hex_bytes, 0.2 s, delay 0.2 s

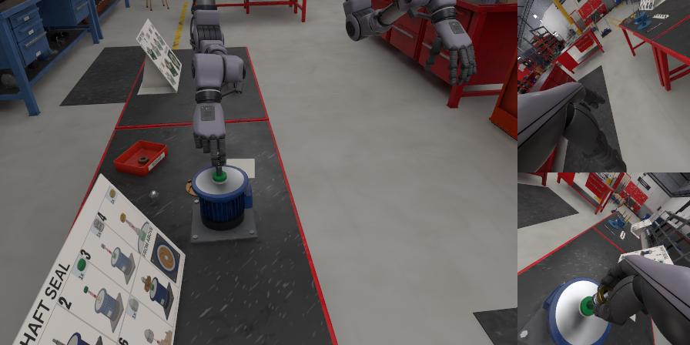R -107 511 821, -1 100 0, 12 0 -99, 19, tips 15 29 124, 22 64 125, 5 63 125, -12 43 56, -28 41 51. L 510 370 1032, 0 100 0, -31 0 95, 96, tips 15 12 123, 26 -105 124, 5 -106 125, -16 -106 122, -40 -102 103. Base. Camera 1520, 0 56 83, 100 1 0

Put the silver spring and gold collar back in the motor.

80B805883800800800F3D800800800800800800800800800800800800800800800800800800800800800000800800800800800800800800800800800800800800800800800800
